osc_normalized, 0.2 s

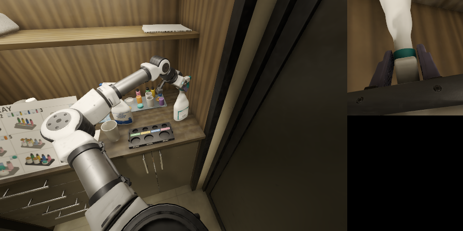R 857 -158 294, 42 -53 -74, 79 61 0, 38. Base. Camera 253 -13 648, 74 -12 -67, -16 -99 0

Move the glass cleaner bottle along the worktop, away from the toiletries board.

[0.000, 0.000, 0.000, 0.000, 0.000, 0.000, -0.24, 0.000, 0.000, 0.000]
